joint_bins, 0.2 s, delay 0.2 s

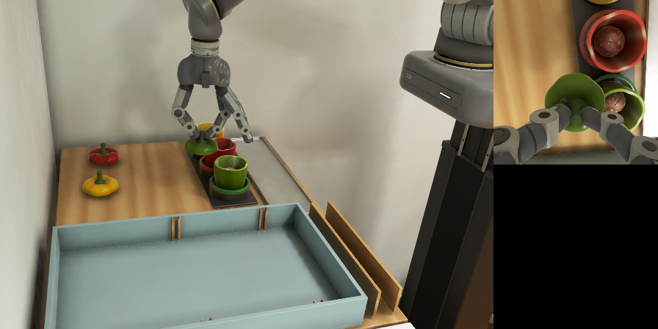R joints -25 57 -56 101 41 65 116, 600 -143 154, 1 0 -100, -99 16 -1, 8, tips 0 -17 176, 30 103 172, 0 14 178, -30 101 173. Torso joints 882. Camera 835 862 596, -29 -84 -45, -95 29 7

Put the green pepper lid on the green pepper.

123 119 132 143 129 115 108 0 128 128 128 128 131 126 128 128 128 128 128 128 128
